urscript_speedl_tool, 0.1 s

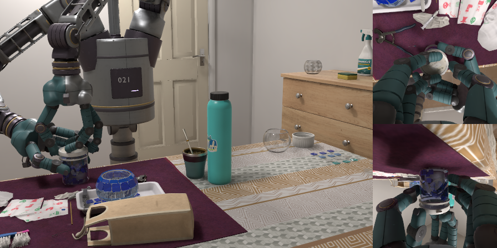R -378 410 1219, 84 41 -34, 37 -1 93, 76, tips 0 -55 232, 37 49 234, 0 49 235, -37 80 235. L -377 352 1216, -2 100 -1, -97 -2 -24, 88, tips 0 56 232, 37 8 218, 0 -61 235, -37 9 217. Camera 473, 0 23 97, 100 2 0

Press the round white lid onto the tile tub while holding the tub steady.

speedl(in_tool([0.000, 0.000, 0.000, 0.00, 0.00, 0.00]), a=5) # right
rq_move(177) # right
set_thumb([0.000, 0.000, 0.000]) # right
set_index([0.000, 0.000, 0.000]) # right
set_middle([0.000, 0.000, 0.000]) # right
set_ring([0.000, 0.000, 0.000]) # right
speedl(in_tool([0.000, 0.000, 0.000, 0.00, 0.00, 0.00]), a=5) # left
rq_move(162) # left
set_thumb([0.000, 0.000, 0.000]) # left
set_index([0.000, 0.000, 0.000]) # left
set_middle([0.000, 0.000, 0.000]) # left
set_ring([0.000, 0.000, 0.000]) # left
